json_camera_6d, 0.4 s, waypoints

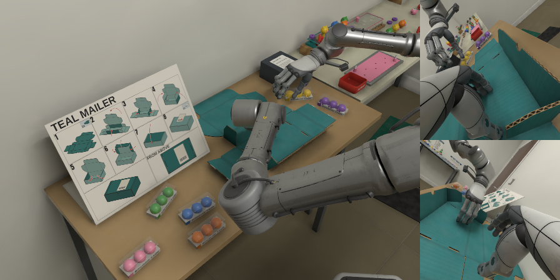R 269 -156 1392, -39 79 47, -77 1 -64, 69, tips 12 10 134, 25 99 136, 6 92 136, -11 91 131. L 168 14 1307, -8 66 74, -66 53 -54, 73, tips 11 -5 134, 24 -94 135, 6 -95 135, -11 -96 131. Base. Camera 916, 0 -73 -68
{"right": {"position": [0.269, -0.156, 1.392], "rotation": [0.513, 0.612, -0.602, -0.766, 0.009, -0.643], "gripper": 0.069, "thumb": [0.012, 0.010, 0.134], "index": [0.025, 0.099, 0.136], "middle": [0.006, 0.092, 0.136], "ring": [-0.011, 0.091, 0.131]}, "left": {"position": [0.168, 0.014, 1.307], "rotation": [0.750, 0.530, -0.396, -0.657, 0.528, -0.538], "gripper": 0.073, "thumb": [0.011, -0.005, 0.134], "index": [0.024, -0.094, 0.135], "middle": [0.006, -0.095, 0.135], "ring": [-0.011, -0.096, 0.131]}, "base": [0.000, 0.000, 0.000]}

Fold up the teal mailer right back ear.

{"right": {"position": [0.266, -0.159, 1.426], "rotation": [0.432, 0.613, -0.662, -0.733, -0.189, -0.654], "gripper": 0.061, "thumb": [0.012, 0.009, 0.134], "index": [0.025, 0.094, 0.136], "middle": [0.006, 0.090, 0.136], "ring": [-0.011, 0.091, 0.131]}, "left": {"position": [0.167, 0.027, 1.317], "rotation": [0.752, 0.522, -0.401, -0.654, 0.524, -0.545], "gripper": 0.073, "thumb": [0.011, -0.006, 0.134], "index": [0.025, -0.097, 0.135], "middle": [0.006, -0.096, 0.135], "ring": [-0.011, -0.097, 0.131]}, "base": [0.000, 0.000, 0.000]}
